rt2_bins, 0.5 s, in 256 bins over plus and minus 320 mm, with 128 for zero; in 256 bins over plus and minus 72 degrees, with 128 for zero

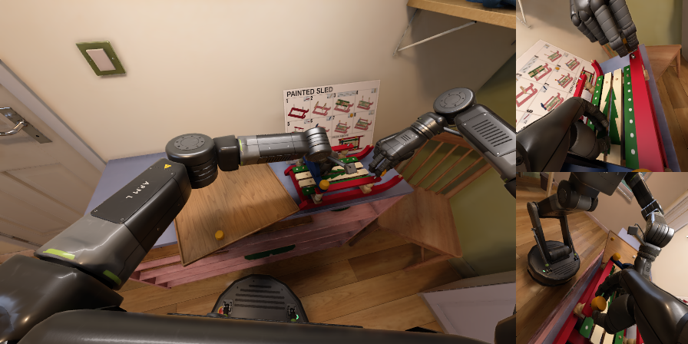R 461 -376 151, 0 0 -100, -34 94 0, 21, tips 14 28 124, 24 64 125, 6 64 125, -10 43 56, -22 41 51. L 500 -214 79, 0 0 -100, -72 70 0, 14, tips 14 -33 124, 24 -62 125, 6 -62 125, -10 -40 66, -21 -39 60. Base. Head 3 49. Camera 88 1 579, 63 4 -78, 5 -100 0

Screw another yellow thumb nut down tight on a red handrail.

0 127 129 126 128 128 129 237 128 128 128 128 128 128 128 128 128 128 128 128 128 128 128 128 128 128 128 128 128 195 128 128 128 128 128 128 128 128 128 128 128 128 128 128 128 128 128 128 128 128
